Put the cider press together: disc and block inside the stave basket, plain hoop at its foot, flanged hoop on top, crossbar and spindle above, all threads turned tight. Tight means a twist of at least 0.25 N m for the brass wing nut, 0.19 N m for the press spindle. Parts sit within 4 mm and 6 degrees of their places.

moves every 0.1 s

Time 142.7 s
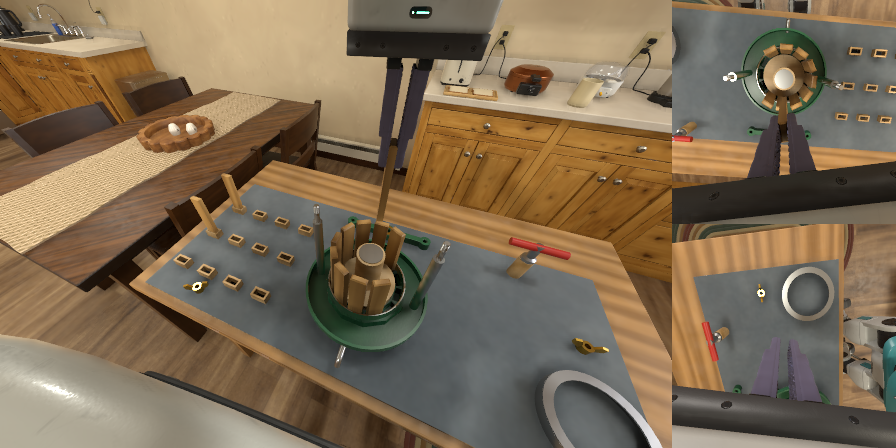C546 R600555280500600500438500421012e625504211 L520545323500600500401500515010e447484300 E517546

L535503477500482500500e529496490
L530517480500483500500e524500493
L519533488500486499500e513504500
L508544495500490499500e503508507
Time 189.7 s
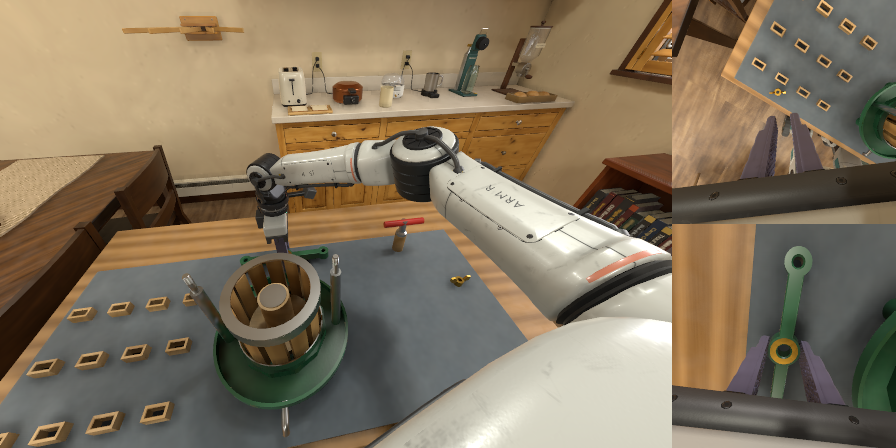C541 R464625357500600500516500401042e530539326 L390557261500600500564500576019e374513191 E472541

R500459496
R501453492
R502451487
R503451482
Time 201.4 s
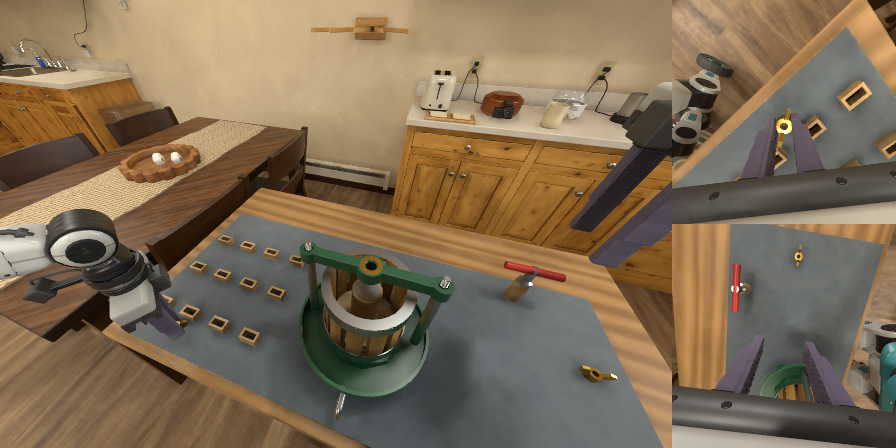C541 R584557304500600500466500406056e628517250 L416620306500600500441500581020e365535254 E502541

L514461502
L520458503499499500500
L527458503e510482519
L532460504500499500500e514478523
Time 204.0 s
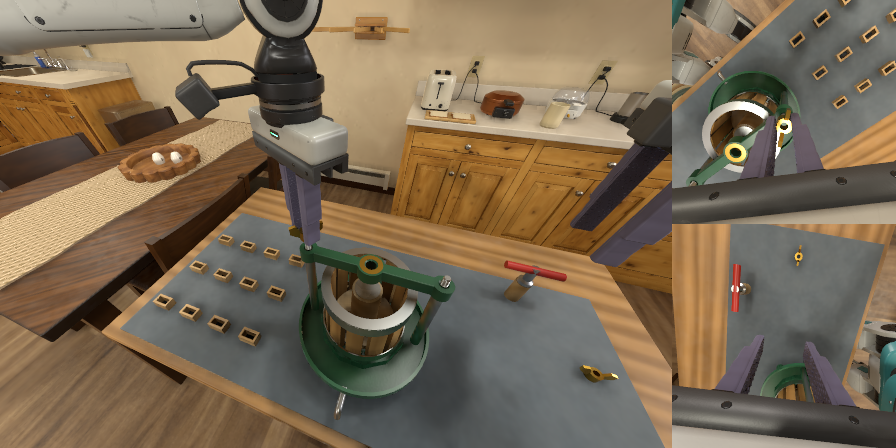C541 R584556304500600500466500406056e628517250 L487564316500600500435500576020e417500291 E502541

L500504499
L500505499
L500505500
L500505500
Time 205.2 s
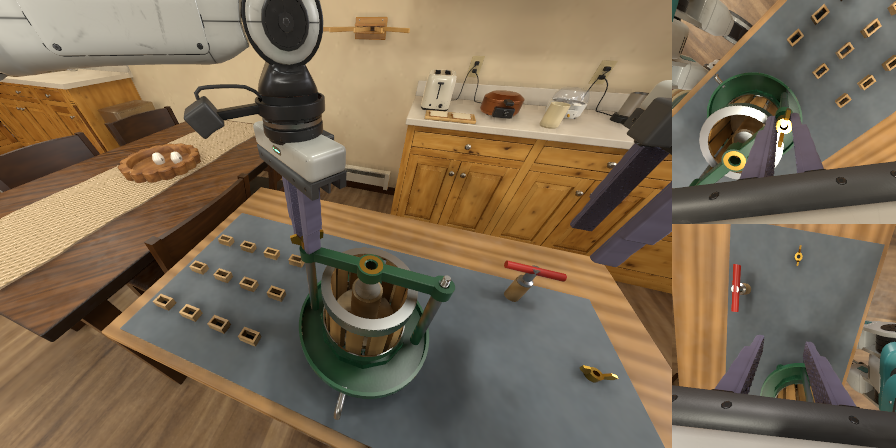C541 R584556304500600500466500406056e628517250 L487568316500600500447500585020e416503292 E502541

L500499500501553500500
L500499500501554500500
L500499499500554500500e499510504
L500499499500554500500
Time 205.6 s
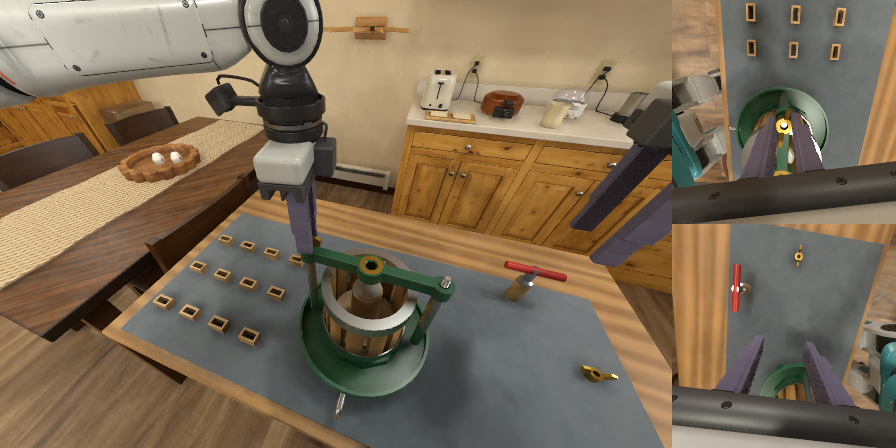C541 R584557304500600500466500406056e628517250 L487568316500600500525500597020e416508294 E502541

L500499499500554500500
L500499499500550500514e500508504
L500499499500531500500
L500498499500511500500
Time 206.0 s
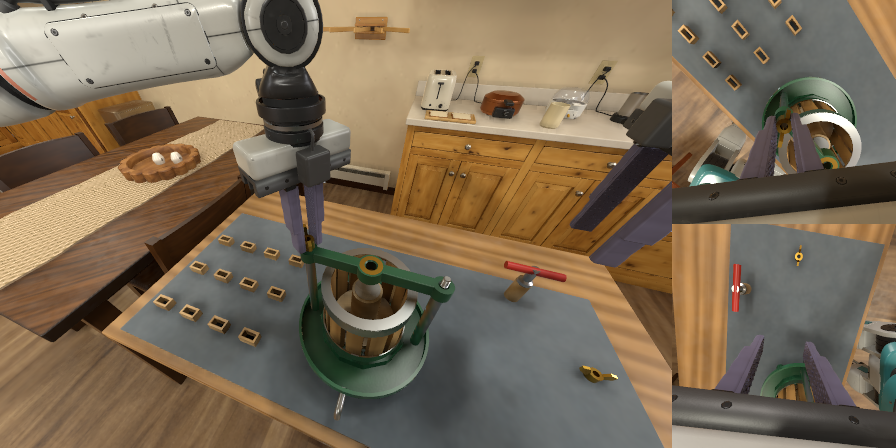C541 R584557304500600500466500406056e628517250 L487569316500600500580500560020e416512296 E502541

L500498499500502500500
L500499499
hold
hold
hold
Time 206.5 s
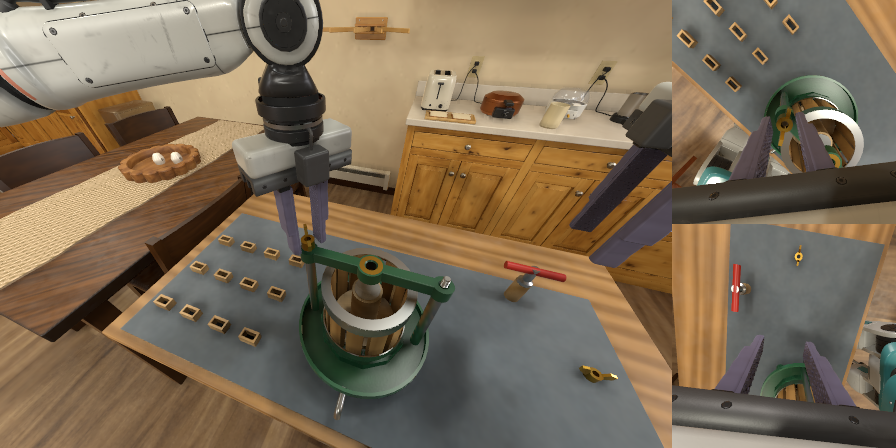C541 R584557304500600500466500406056e628517250 L487568316500600500581500558034e416512296 E502541

L500493500
L500485501
L500482501
L501484500500500500466
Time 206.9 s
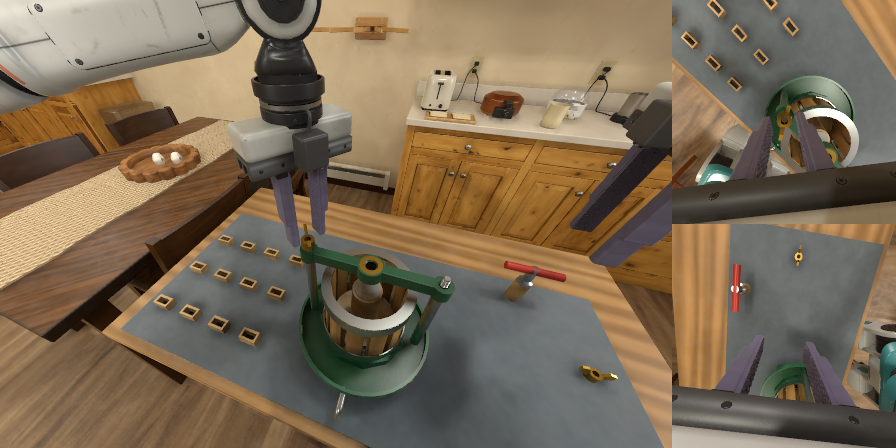C541 R584557304500600500466500406056e628517250 L487563316500600500581500558034e416510296 E502541

L509491505
L516499510
L517502507
L514503500
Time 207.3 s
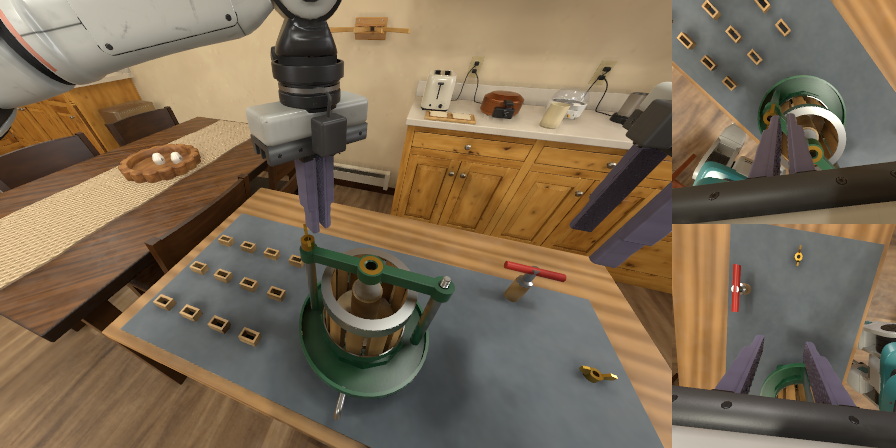C541 R584557304500600500466500406056e628517250 L493561319500600500581500558000e423509297 E502541

L508507493e504499500
L502511488e497500499
L496508483500497500500e490500498
L490503479500494500500e485498496
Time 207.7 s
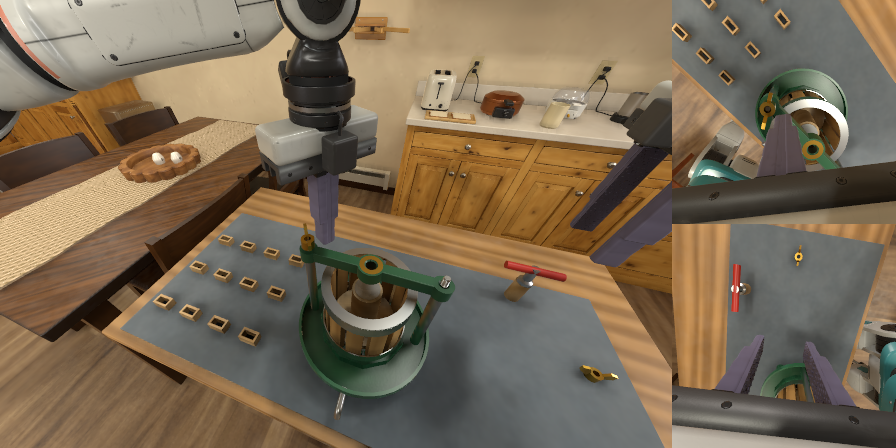C541 R584557304500600500466500406056e628517250 L494564314500600500580500560000e422509297 E502541

L483500483500493500500e479498493
L477500489499492500500
L474500498499492500500
L476499509500493500500
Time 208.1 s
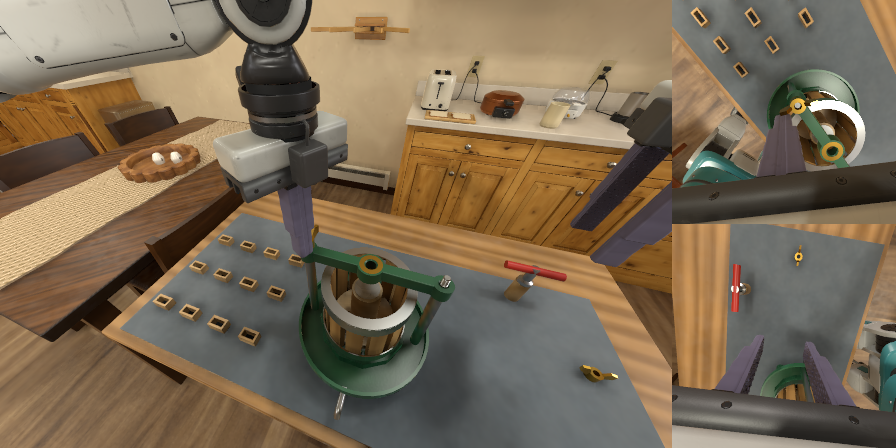C541 R584556304500600500466500406056e628517250 L485564309500600500573499569000e412508294 E502541

L482500518500493500500
L489501523499492501500
L498501525499492501500
L508501524500493500500
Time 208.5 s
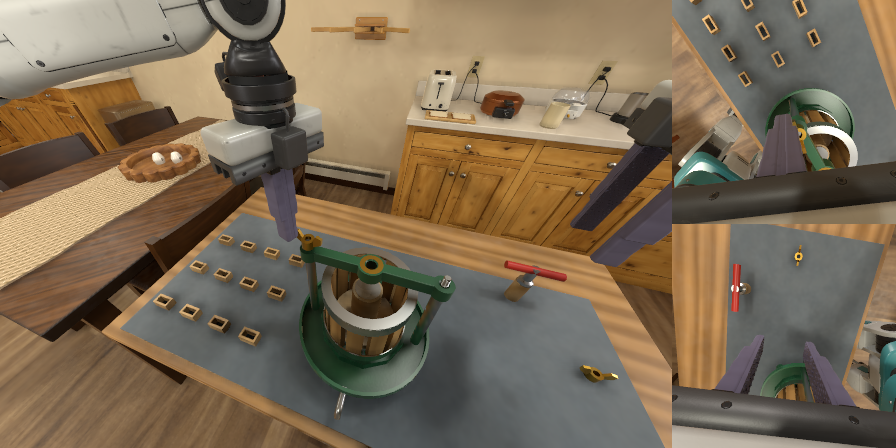C541 R584556304500600500466500406056e628517250 L480564318500600499564501576000e411510294 E502541

L517500519501493500500e520495506
L524500512501492500500
L526500502501492500500
L525500492501493500500
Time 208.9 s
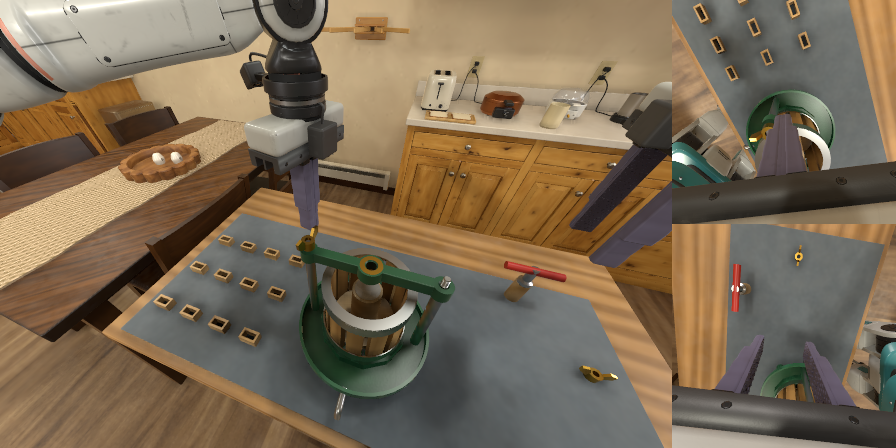C541 R584557304500600500466500406056e628517250 L489565323500600500555501584000e420509296 E502541

L519500483501493500500
L512500476500493499500
L502500474500493499500e493494495
L492500476500493500500e487493493
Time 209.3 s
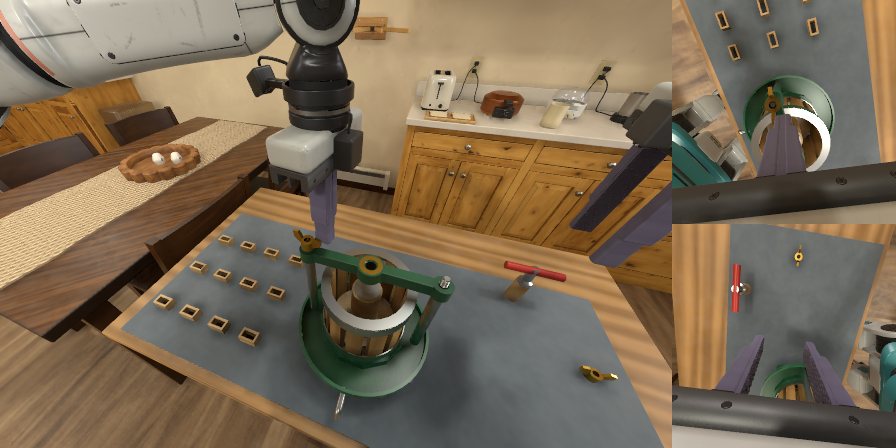C541 R584557304500600500466500406056e628517250 L494565314500600501546499589000e422507296 E502541

L483500480499493500500
L477500487499492500500
L474500498499492500500
L475500508499493500500
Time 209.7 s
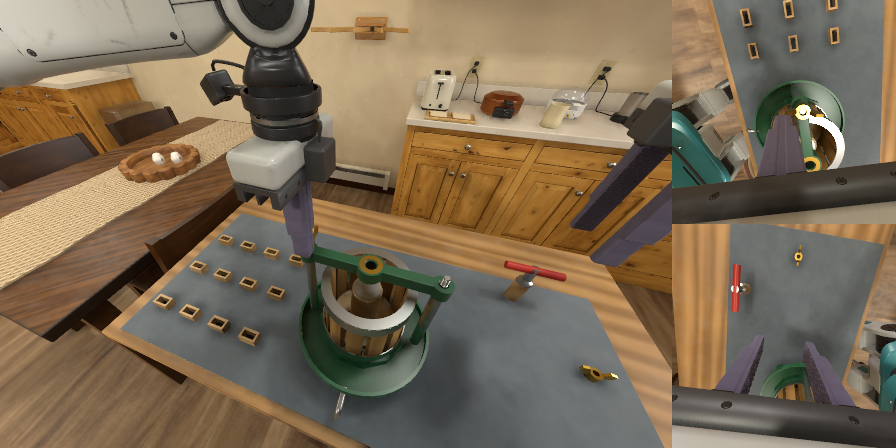C541 R584556304500600500466500406056e628517250 L486565309500600500535499594000e412506293 E502541

L480500517500493500500
L488501523500492501500
L498501525500492501500e507499503
L508500525500493500500e514497505
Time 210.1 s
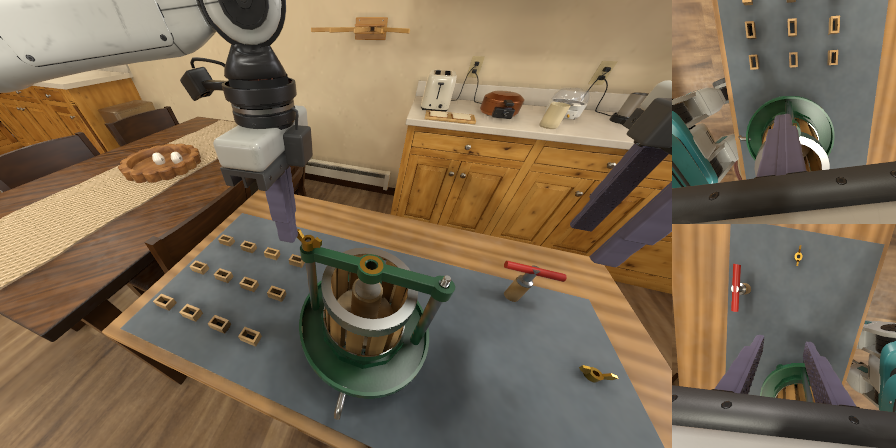C541 R584557304500600500466500406056e628517250 L480565317500600499524500597000e410508293 E502541

L516500520501493500500
L522501512501493500500
L526501502501493500500
L526500493500492500500
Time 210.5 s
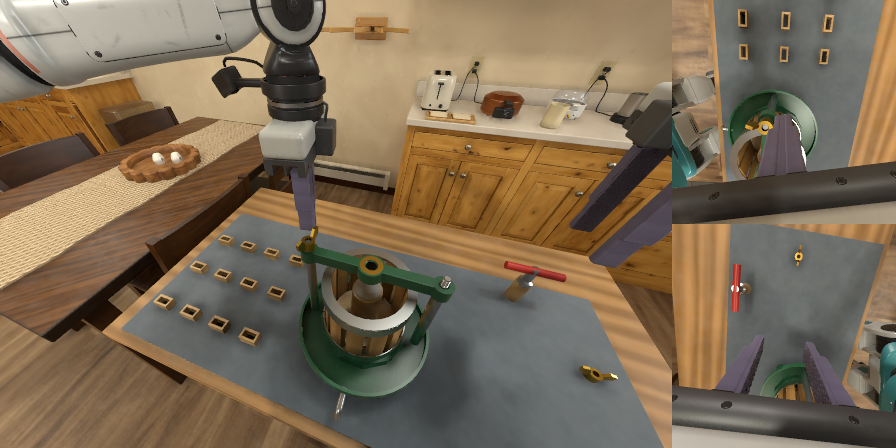C541 R584557304500600500466500406056e628517250 L489565323500600500513500599000e420507295 E502541

L521500484500492500500
L513500478501493500500
L502500475501493499500e494492494
L493500474500493499500
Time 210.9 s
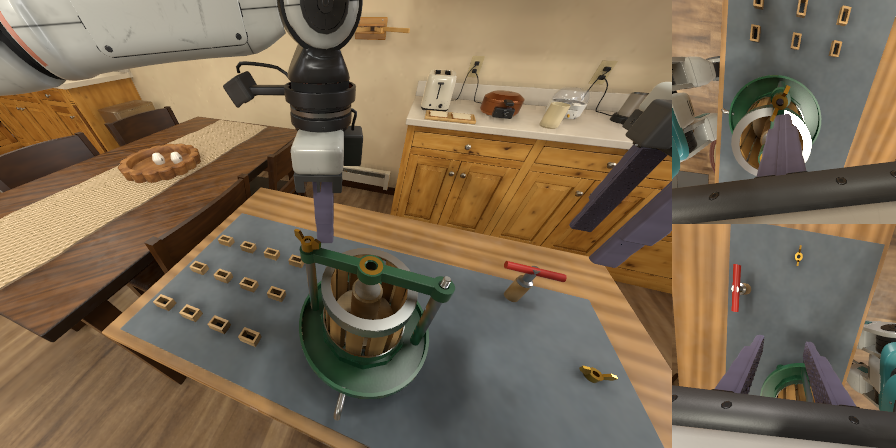C541 R584557304500600500466500406056e628517250 L494565315500600501501499600000e422504294 E502541

L484499479499493500500
L478499487499493500500
L475500497499492500500
L474500506499492500500
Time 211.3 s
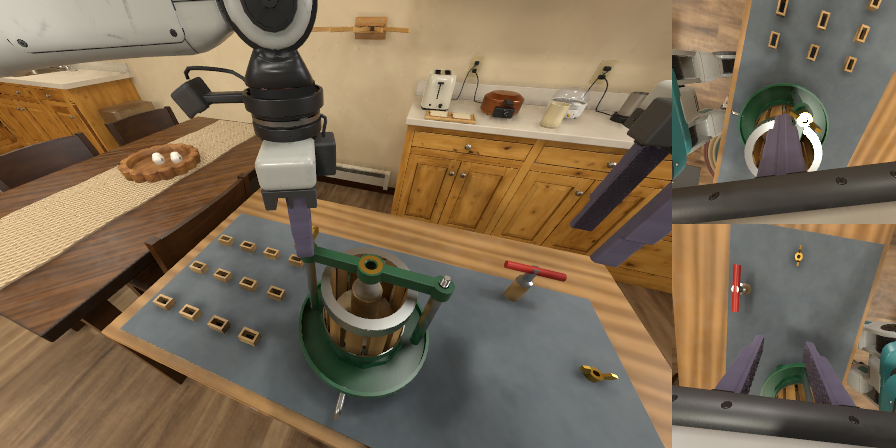C541 R584556304500600500466500406056e628517250 L486565309500600500490500600000e413504291 E502541

L479501516499493500500
L487501522500493501500e496501499
L497501526500492501500e507498502
L507500526500492500500
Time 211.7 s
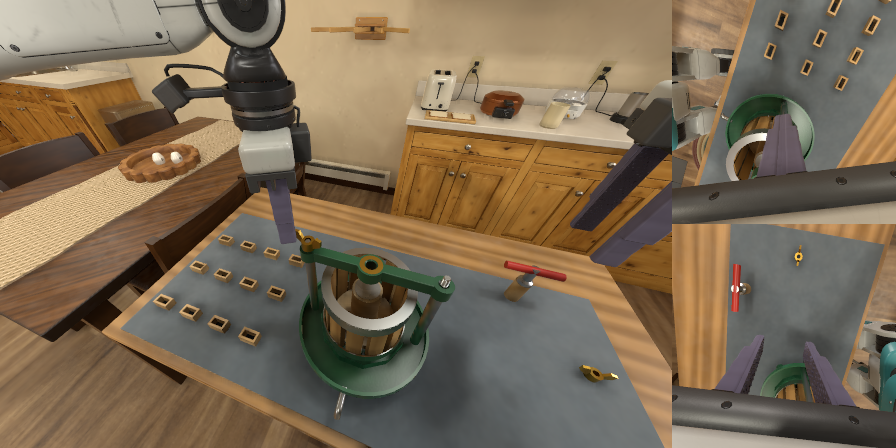C541 R584556304500600500466500406056e628517250 L480565317500600499479501598000e410505291 E502541

L515500520501493500500
L522500513501493500500
L526500504501492500500
L526500495501492500500
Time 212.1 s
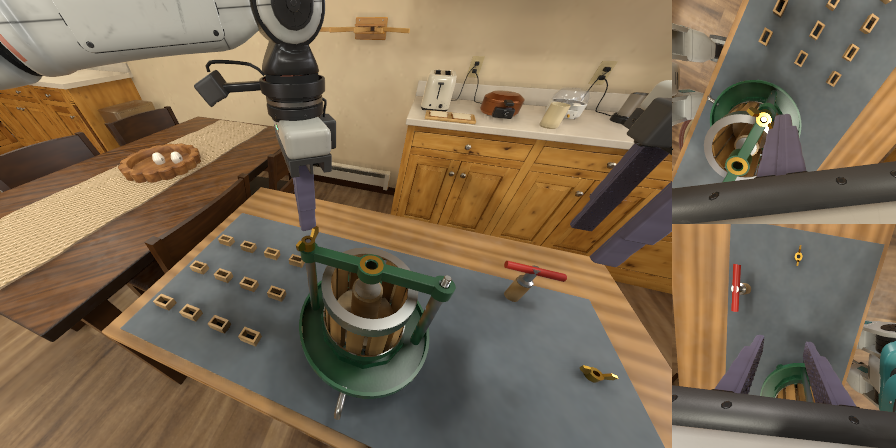C541 R584556304500600500466500406056e628517250 L489565323500600500467500595000e420504294 E502541

L520500485501493500500
L513500478500493499500
L505500474500493499500e496492495
L495500474500493500500e489491493
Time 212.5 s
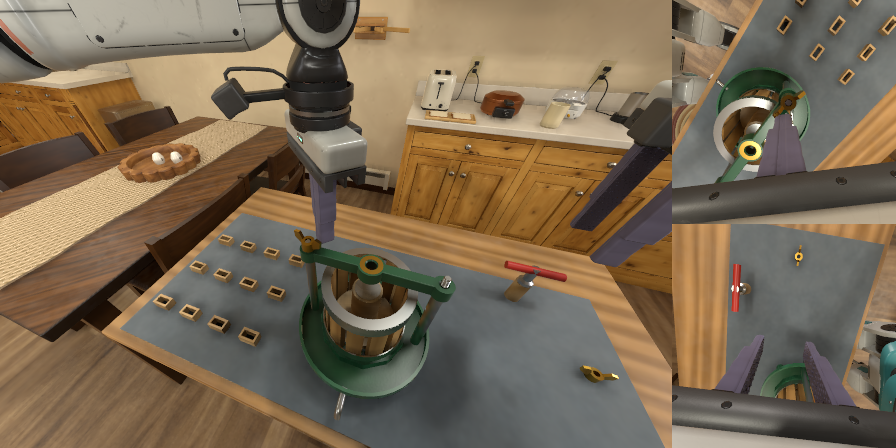C541 R584556304500600500466500406056e628517250 L495565315500600500457500590000e422502293 E502541

L485500479499493500500e482495492
L478500486499493500500
L474501495499492500500
L474500505500492500500
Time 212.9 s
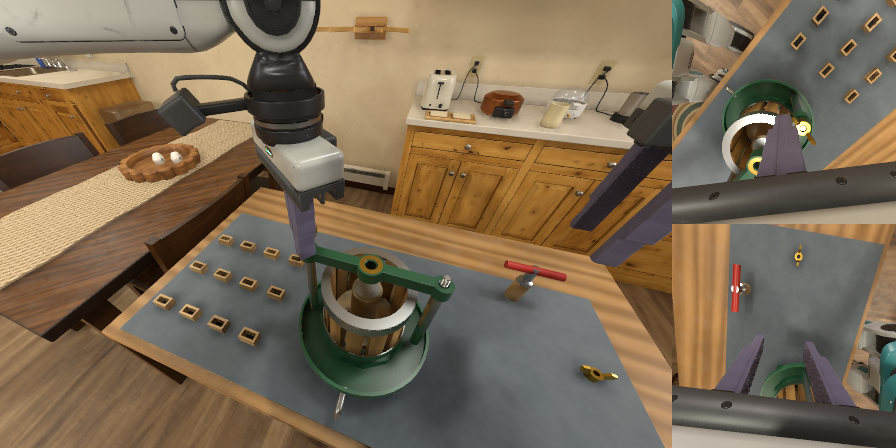C541 R584556304500600500466500406056e628517250 L486565309500600500447500585000e413501290 E502541

L479500515500493500500
L486500522499493501500
L495501526499492501500
L505501525500492500500e514499506
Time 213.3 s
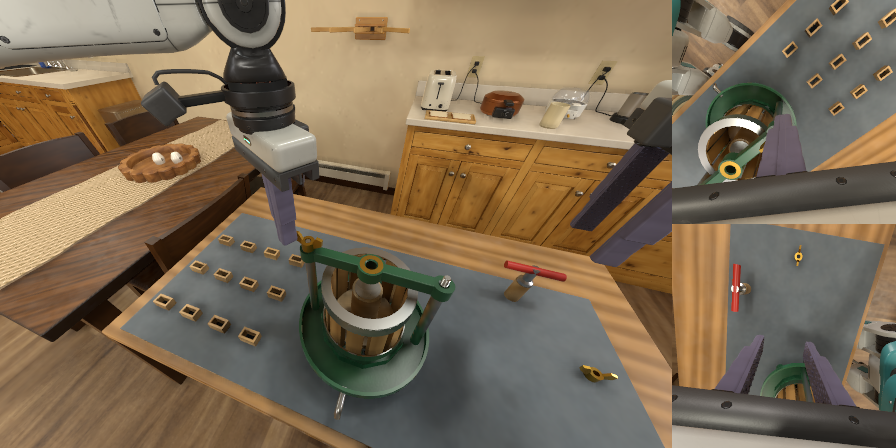C541 R584556304500600500466500406056e628517250 L480566317500600499438501578000e410503290 E502541

L515500521501493500500
L520499515501493500500
L515494509
L506489502
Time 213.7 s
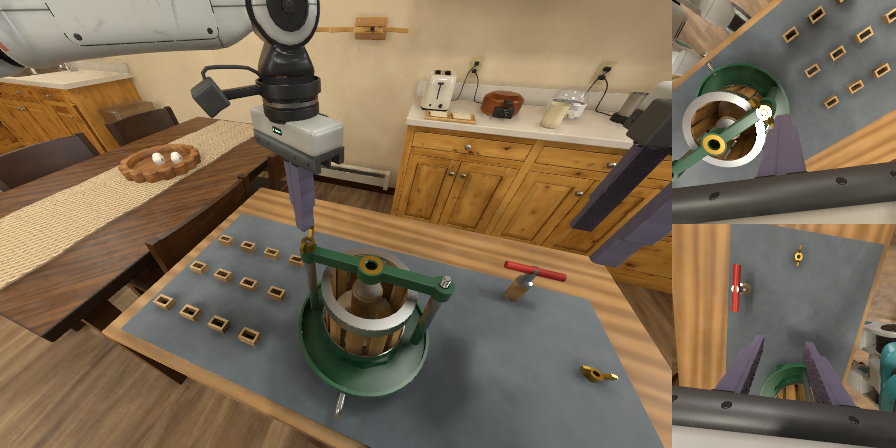C541 R584557304500600500466500406056e628517250 L486565324500600499431501572000e418502292 E502541

L501490490501500500500
L501495481501500500540
L502499481500500500540
L501500486499500500540
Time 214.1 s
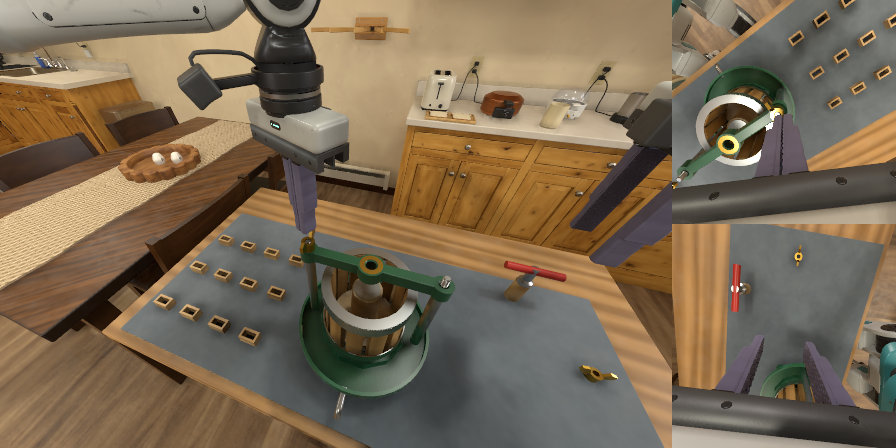C541 R584557304500600500466500406056e628517250 L487562318500600500431500572012e417500291 E502541

L500500493500500500530
L500500498500500500500
hold
hold
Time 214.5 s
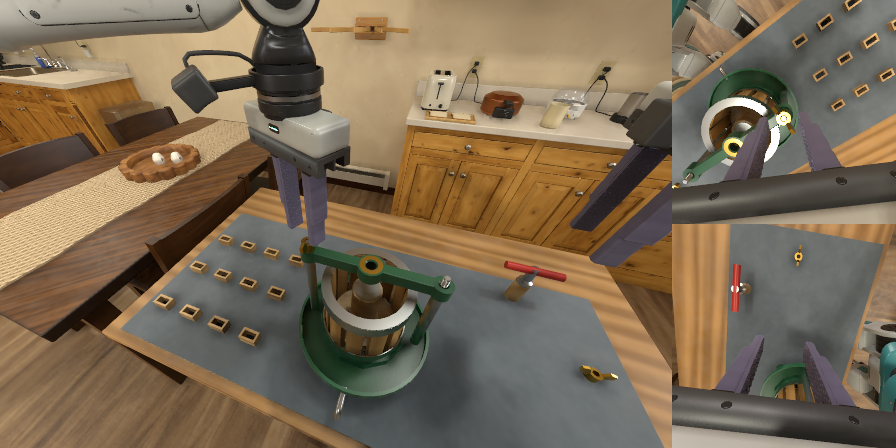C541 R584557304500600500466500406056e628517250 L487562316500600500430500572042e417500291 E502541

hold
hold
L500503500500493500500e501496498
L501507500500486500500
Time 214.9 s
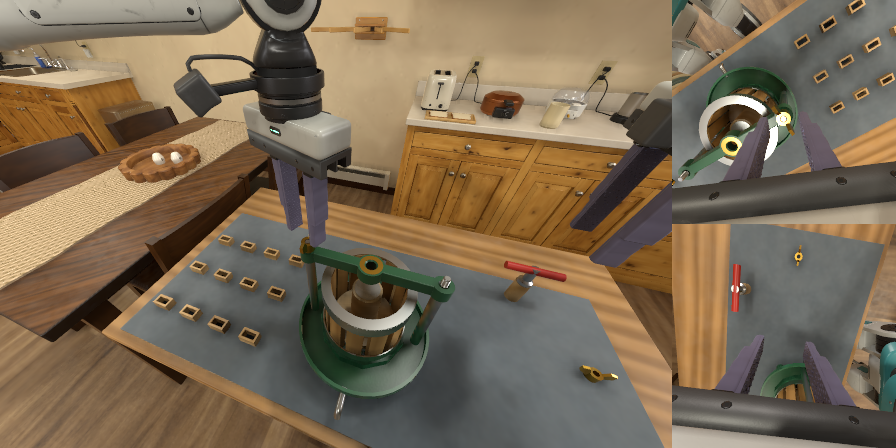C541 R584557304500600500466500406056e628517250 L487563316500600500425500567042e417499290 E502541

L501510500500488500500
L500512500500493500500
L500513500
L500512500
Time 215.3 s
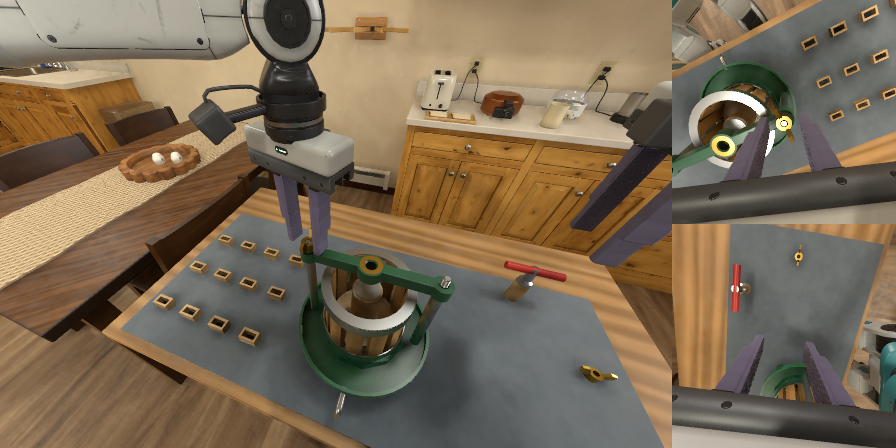C541 R584557304500600500466500406056e628517250 L488568316500600500420500559042e417500291 E502541

L500508500
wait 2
L500500500500500500460
L500500500500500500460
L500500500500500500460
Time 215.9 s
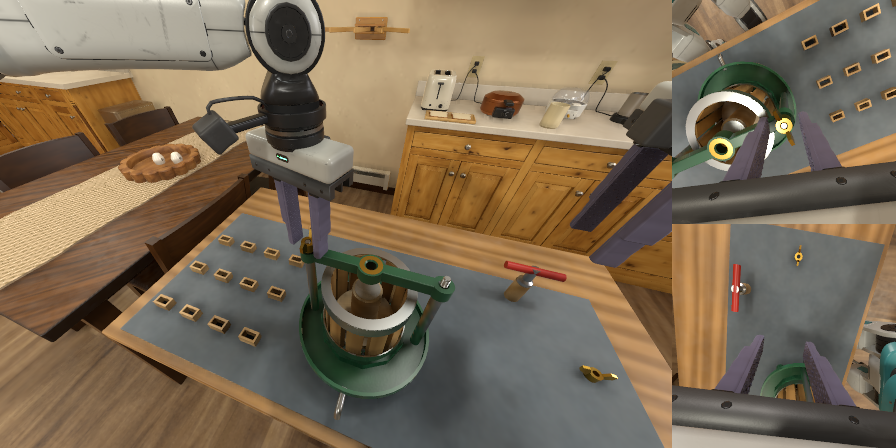C541 R584557304500600500466500406056e628517250 L488570316500600500419500559042e416501291 E502541

hold
L500500500500500500468
hold
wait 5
L500500500500511500500
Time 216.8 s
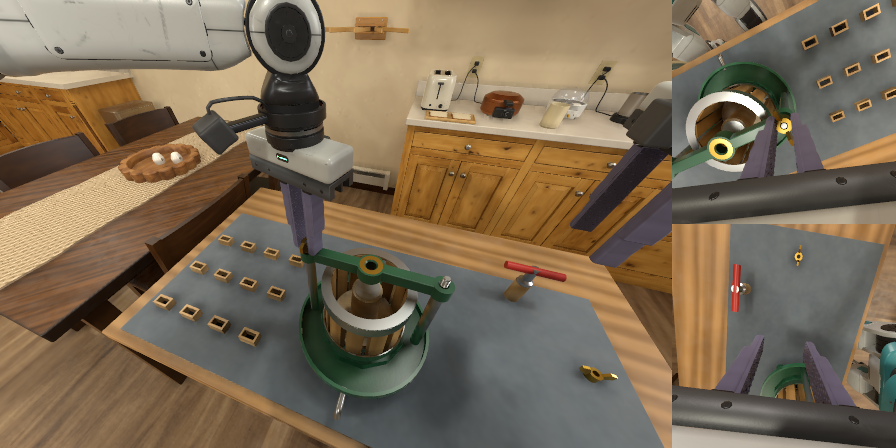C541 R584557304500600500466500406056e628517250 L488570316500600500420500559020e416501291 E502541

L500500500500522500500
L500500500500526500500e499504502
L500500500500527500500
L500500500500527500500
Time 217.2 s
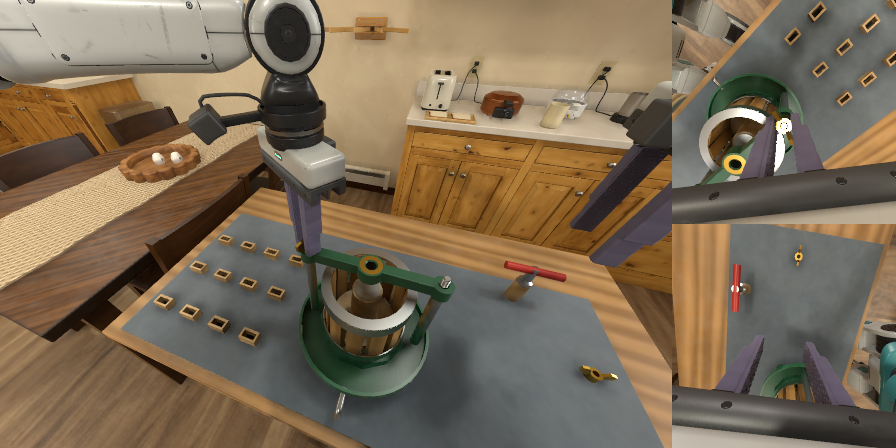C541 R584557304500600500466500406056e628517250 L487570316500600500447500585020e416503293 E502541

L500500500500526500500
L500500500500526500500
L500500500500526500500e499503501
L500500500500526500500
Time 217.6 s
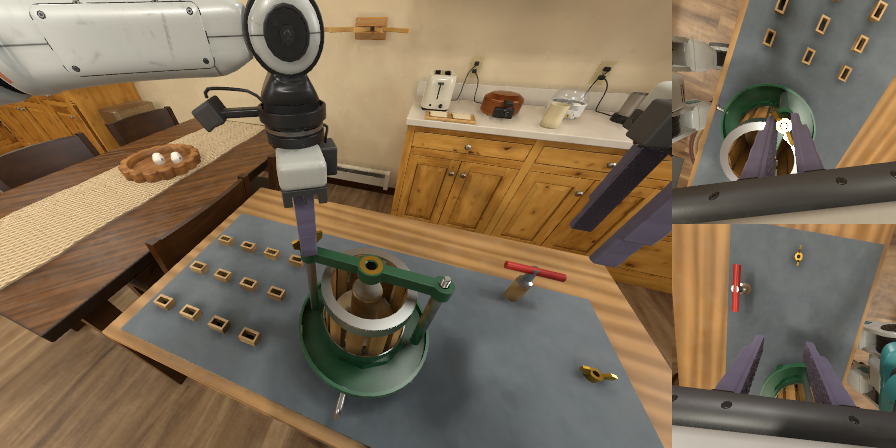C541 R584557304500600500466500406056e628517250 L488570316500600500484500599020e416506294 E502541

L500500500500526500500
L500500500500526500500
L500500500500527500500
L500500500500527500500e500503501
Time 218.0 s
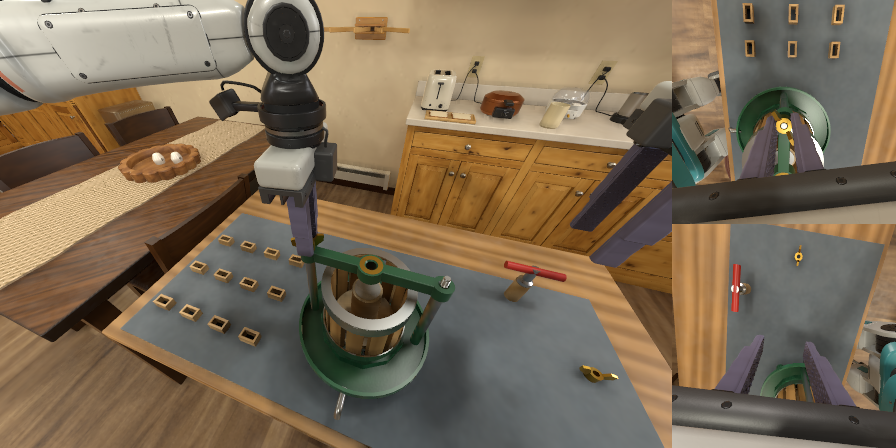C541 R584557304500600500466500406056e628517250 L487570316500600500524500597020e416509295 E502541

L500500500500527500500
L500500500500527500500
L500500500500526500500
L500500500500517500500
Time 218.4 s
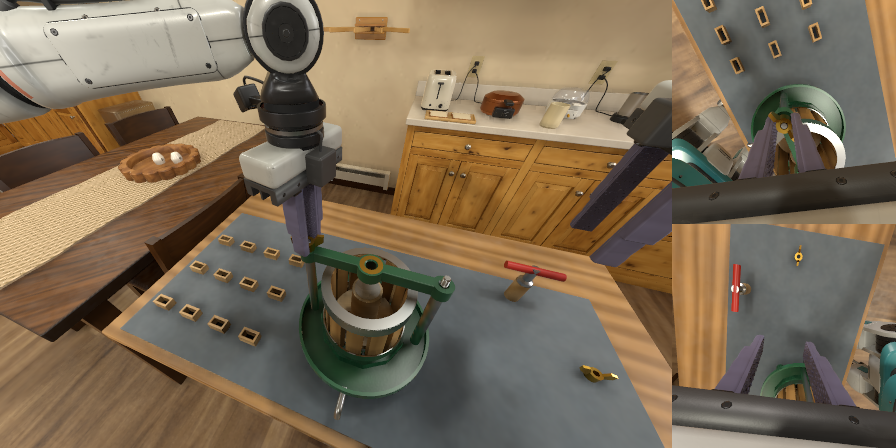C541 R584557304500600500466500406056e628517250 L487570316500600500558500582021e416511296 E502541

L500500500500500500500
hold
hold
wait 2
R501501500 L500500500500500500521
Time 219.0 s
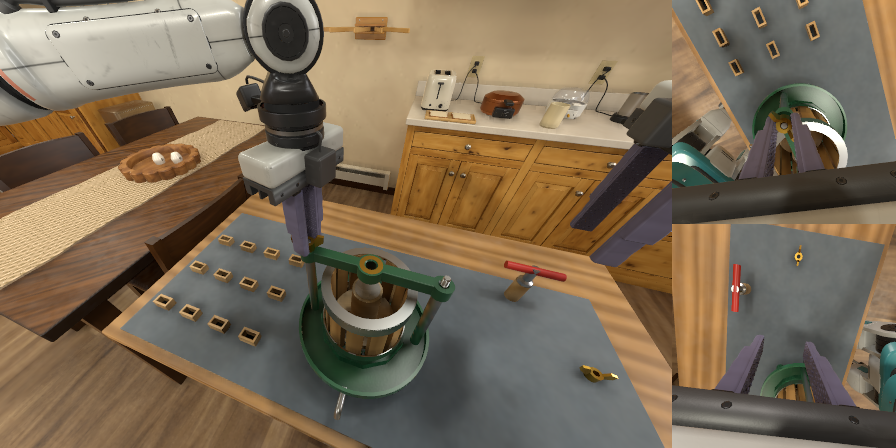C541 R584557304500600500466500406056e628517250 L488570316500600500558500582021e416511296 E502541

R505507498
R509515495 L500499500
R515523493 L500491500
R519529491 L499482500
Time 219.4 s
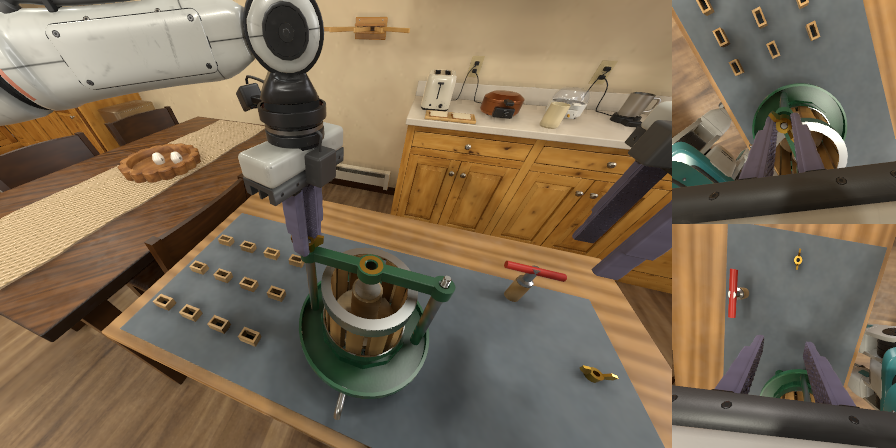C541 R588563302500600500466500406056e630521246 L488569316500600500557500582021e416511296 E502541

R523535488 L497468500
R525539487500500500486 L492461499
R526541486 L477465498e484486488
R527542487 L461481496e470494485
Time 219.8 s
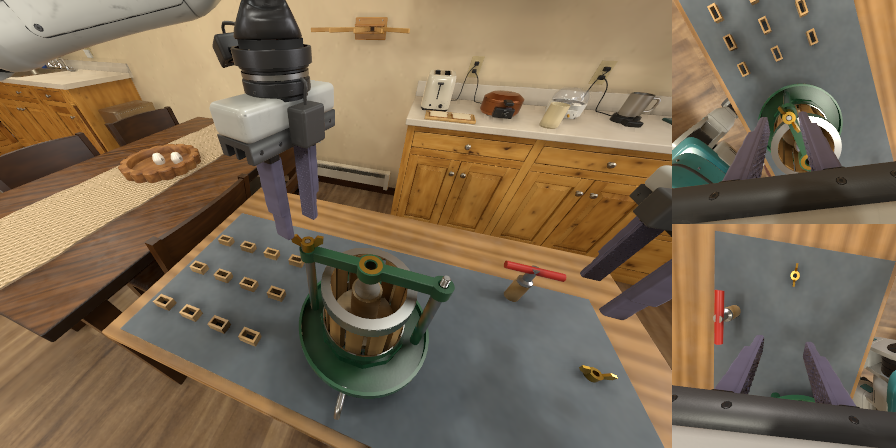C541 R598580297500600500466500406055e635532235 L483557316500600501557499582042e412506293 E502541

R527542488 L453493496e462503483
R527542487 L451499495e460509482
R527541487 L450502495e461511480
R526541487 L450502496e463510477
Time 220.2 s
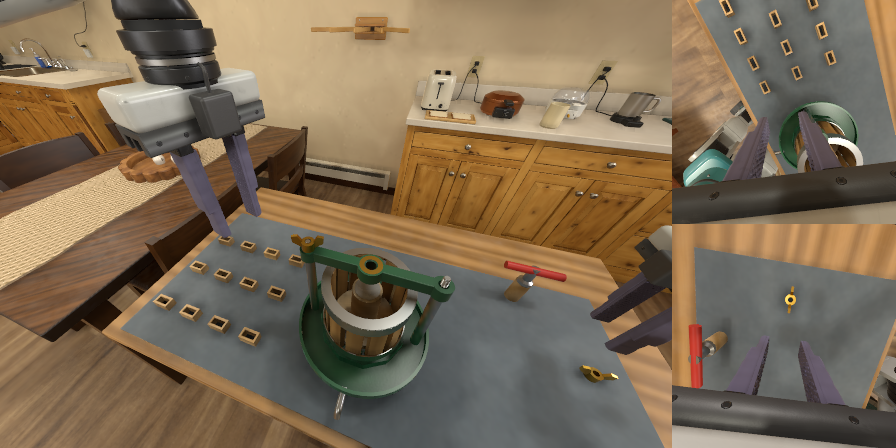C541 R610599291499600500466499406042e636539221 L461555314501600501558499582042e395509284 E502541

R524538488 L450502496e466505472
R522533490 L450502495e468505470
R518526492 L450502495e471510472
R513520494 L451502496
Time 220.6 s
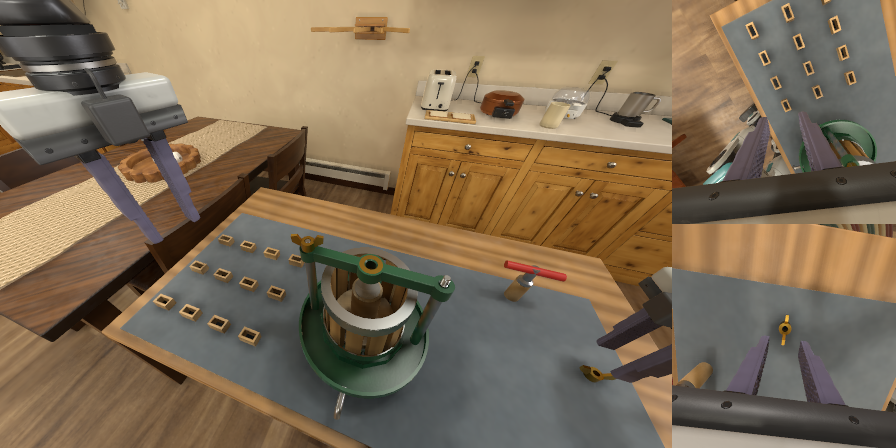C541 R620613287500600500466500406042e635542214 L439556312500600500558499582042e380513272 E502541

R507511497 L456501496
L462501497
L469501498
L476501498
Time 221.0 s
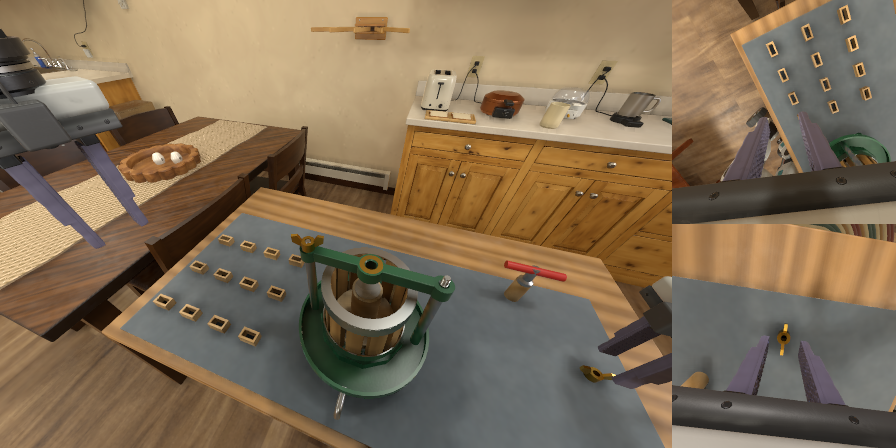C541 R622616286500600500466500406042e635543212 L422556310501600500558500582042e372519262 E502541

L487500499
L496500499
hold
hold
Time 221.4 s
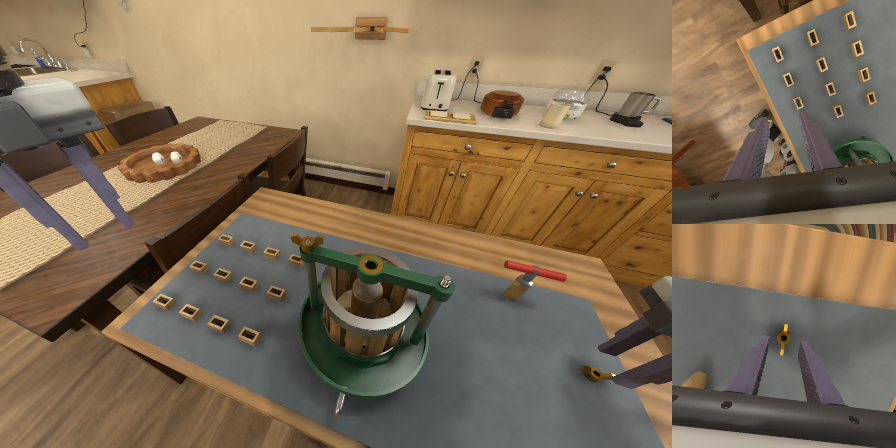C541 R622616286500600500466500406042e635543212 L418557310500600500558500582042e370520261 E502541

R500509500
R500518500
R500522500
R500522501
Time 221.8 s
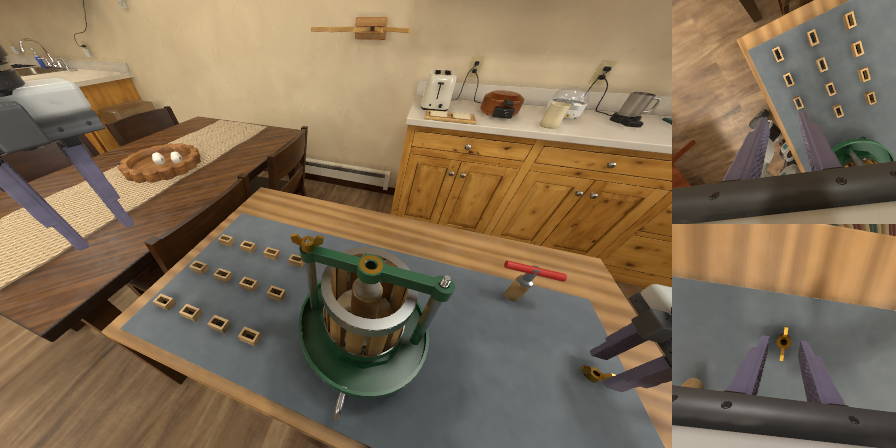C541 R622623286500600499466499406042e635542213 L418557310500600500558500582042e371520261 E502541

R500519501
R500514500
R500507500
hold
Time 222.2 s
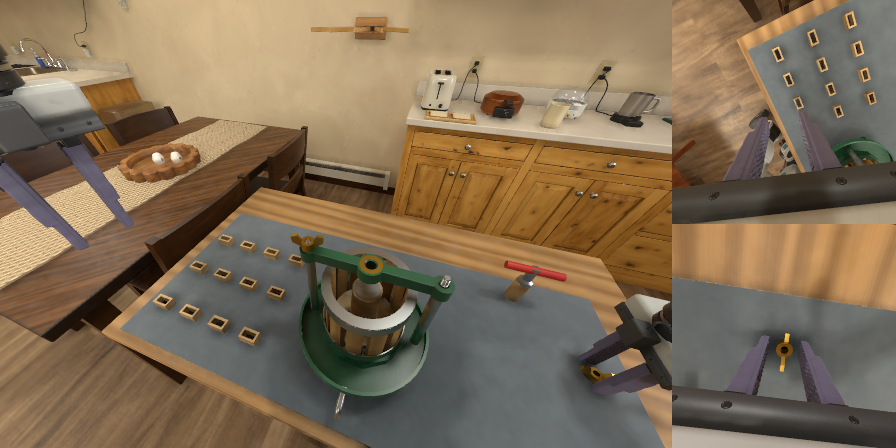C541 R622629286500600500466500406042e636542215 L418556310500600500558500582042e371520261 E502541

hold
R500499499500500500460
R500500500500500500460
R500500500500500500460
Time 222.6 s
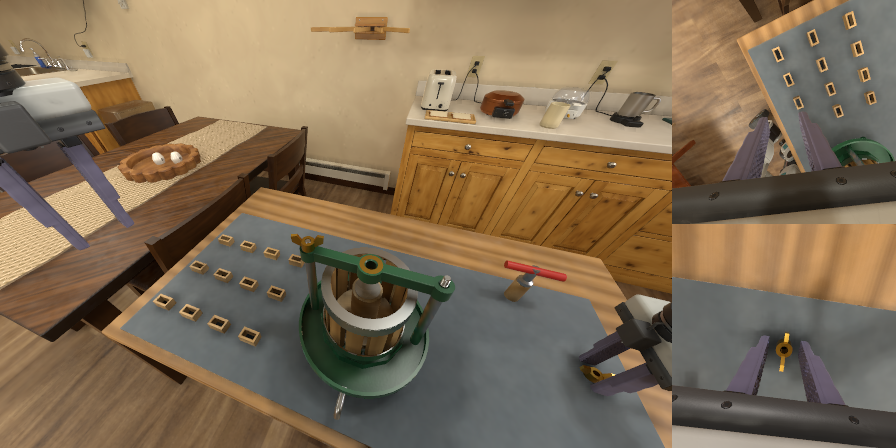C541 R622629286500600500466500406042e636542215 L418556310500600500558500582042e371520261 E502541

R500500500
hold
R500500500500500500478
hold
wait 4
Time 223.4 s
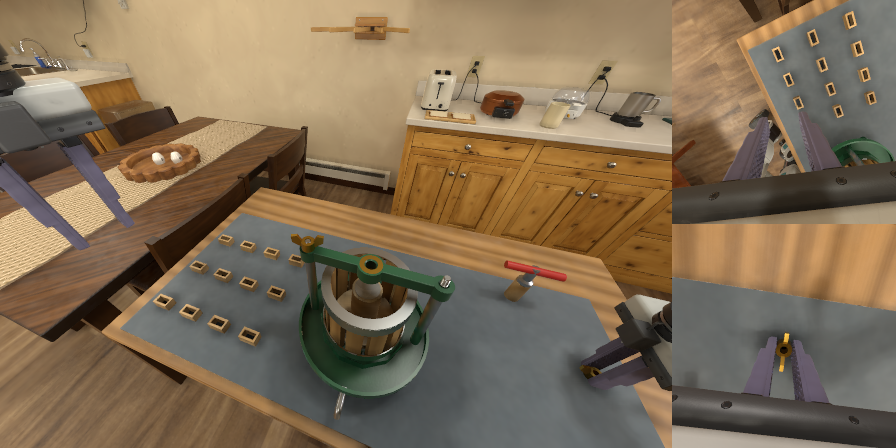C541 R622629286500600500466500406021e636542215 L418557310500600500558500582042e371520261 E502541

R500492500
R499482500
R496472501 L500500500
R493466501e499503497
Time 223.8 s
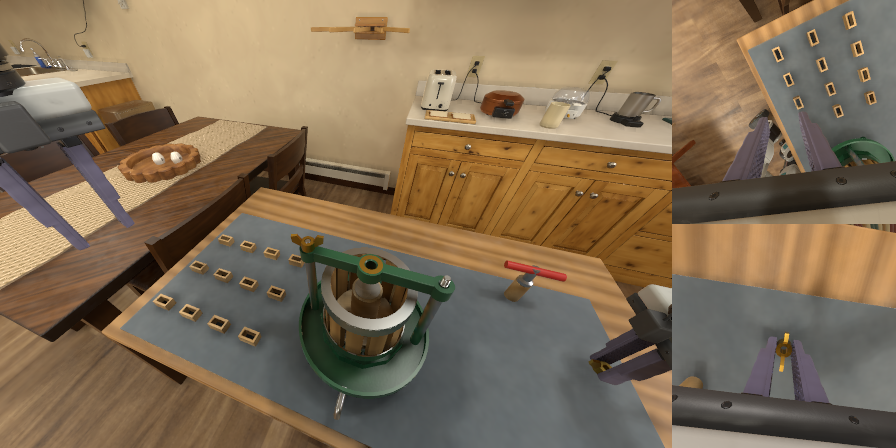C541 R621620286500600500466500406021e635542213 L418557310500600500558500582042e371520261 E502541

R486462502e500503501
R478459503
R472460504
R467463505
